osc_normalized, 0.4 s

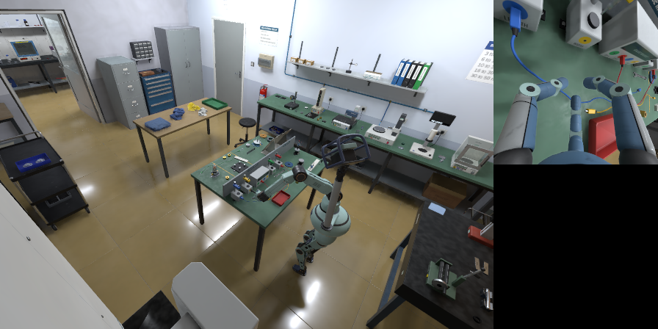R 568 241 93, 53 -49 -70, -46 -85 25, 28, tips 0 -22 147, 19 11 146, -19 11 146. Base. Camera -149 1499 1551, 45 -66 -61, -80 -59 5

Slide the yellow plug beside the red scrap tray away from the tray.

[-0.136, -0.138, -0.015, 0.063, 0.028, -0.439, 0.61, 0.000, 0.000, 0.000, 0.000, 0.000, 0.000, 0.000, 0.000, 0.000, 0.000, 0.000, 0.000]
